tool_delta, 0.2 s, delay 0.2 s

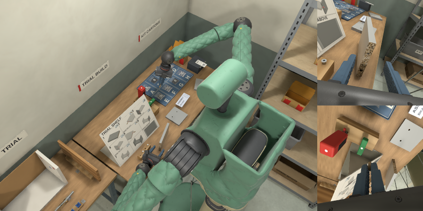R 68 1477 1265, -18 96 -22, 98 19 1, 6. L 60 1683 865, 47 28 84, 88 -10 -46, 56. Base. Camera 2596, 3 81 59, 100 -4 0

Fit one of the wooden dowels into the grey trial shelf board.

R500500500500500500494 L467494512516505508500 B500500500
